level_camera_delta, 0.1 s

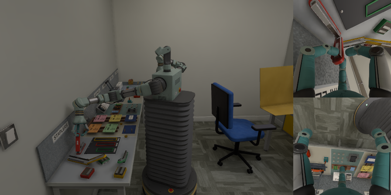R 139 488 2006, 0 100 0, -42 0 -91, 142, tips 0 -82 147, 71 41 147, -71 41 147. L -499 680 1157, 2 90 -43, 100 0 5, 18, tips 0 17 130, 16 -8 130, -15 -7 129. Base. Camera 799, -1 33 94, 100 3 0

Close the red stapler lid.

R500499498500500500500 L501521541502500500484t500500502i497501500m502499501 B500500500
